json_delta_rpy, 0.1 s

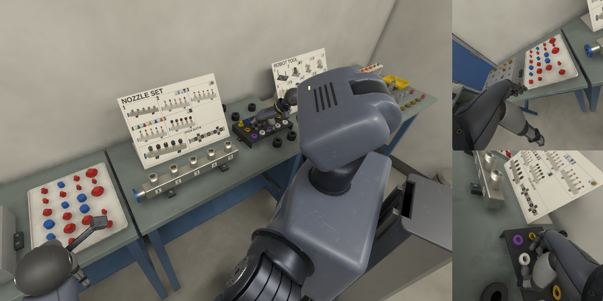R 391 -448 47, 0 0 -100, 94 33 0, 22, tips 17 21 106, 17 73 107, 6 43 74, -10 40 67, -22 39 60. L 471 389 168, 0 0 -100, -100 0 0, 96, tips 15 12 123, 21 -106 124, 4 -106 125, -13 -107 122, -28 -104 102. Base. Camera 56 359 761, 39 -60 -70, -83 -56 1

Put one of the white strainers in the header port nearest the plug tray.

{"right": {"position": {"x": 0.0, "y": 0.1, "z": -3.7}}}
